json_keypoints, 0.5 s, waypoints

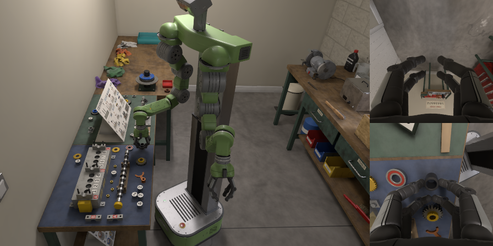R 290 -170 846, 0 0 -100, -87 50 0, 25, tips 18 -20 147, 18 21 147, -18 8 142, -18 -7 142. L 281 570 1122, 18 33 -93, -88 47 0, 23, tips 19 19 147, 18 -20 146, -18 -20 147, -18 20 147. Base. Camera 850 1095 2023, -47 -67 -58, -84 54 5
{"right": {"points": [289.9, -169.5, 966.0, 308.8, -181.0, 846.0, 270.3, -158.6, 846.0], "thumb": [18.4, -19.7, 146.7], "index": [18.4, 20.8, 146.6], "middle": [-18.4, 7.5, 142.2], "ring": [-18.4, -7.3, 142.3]}, "left": {"points": [259.8, 530.1, 1233.7, 262.5, 579.7, 1122.3, 300.3, 559.4, 1122.5], "thumb": [18.9, 19.2, 146.7], "index": [18.4, -19.7, 146.4], "middle": [-18.4, -19.9, 146.8], "ring": [-18.4, 20.2, 146.7]}, "base": [0.0, 0.0, 0.000]}

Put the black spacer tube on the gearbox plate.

{"right": {"points": [294.8, -169.1, 970.4, 304.9, -178.5, 850.3, 280.2, -163.3, 850.5], "thumb": [18.4, -0.5, 138.7], "index": [18.4, -6.3, 135.5], "middle": [-18.4, -3.4, 136.8], "ring": [-18.4, 3.7, 137.0]}, "left": {"points": [259.7, 530.1, 1233.7, 262.4, 579.6, 1122.4, 300.1, 559.4, 1122.5], "thumb": [18.9, 19.0, 146.3], "index": [18.4, -19.1, 146.4], "middle": [-18.4, -19.8, 146.9], "ring": [-18.4, 20.5, 146.7]}, "base": [0.1, 0.0, 0.000]}
